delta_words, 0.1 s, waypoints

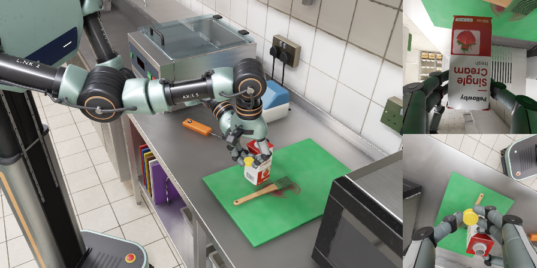R 113 599 690, 7 100 4, -82 3 57, 16, tips 0 -18 145, 12 13 146, -12 17 147. L 153 648 783, 56 35 -75, 80 1 60, 49, tips 0 32 145, 12 -34 147, -12 -33 146. Camera 1706, -1 60 80, 100 1 0

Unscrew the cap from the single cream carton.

R right 16 down 53 near 8 tipaway 5 cw 13 tipright 7 close 14t500524488i500484493m500479491 L right 28 down 6 away 62 ccw 18 close 14t500475492i500522495m500521495
